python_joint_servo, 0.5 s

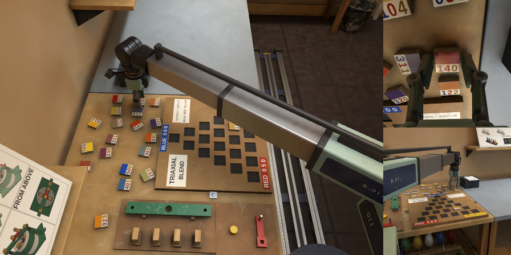R joints 35 88 238 238 0 -88 -32, 816 -538 22, 0 0 -100, -6 -100 0, 42. Torso joints 648. Base. Camera 595 210 842, 2 -60 -80, -100 -4 0
arm.servo_j([0.613, 1.529, 0.238, 0.238, 0.001, -1.533, -0.555])
arm.gripper.move(0.042)
torso.move(0.648)
base.move(0.000, 0.000, 0.000)

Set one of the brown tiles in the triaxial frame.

arm.gripper.move(0.027)
